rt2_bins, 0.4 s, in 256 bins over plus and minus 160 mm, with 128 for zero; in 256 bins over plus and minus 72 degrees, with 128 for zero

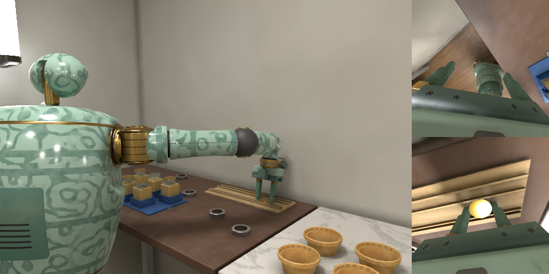R 409 -635 22, -14 11 -98, -63 -77 0, 49. L 481 236 154, 0 -1 -100, 0 -100 1, 110. Base. Camera -772 -491 435, 99 7 -14, 6 -100 -2

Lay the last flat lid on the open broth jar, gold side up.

0 132 154 154 128 127 132 146 128 128 128 128 128 128 0 128 128 128
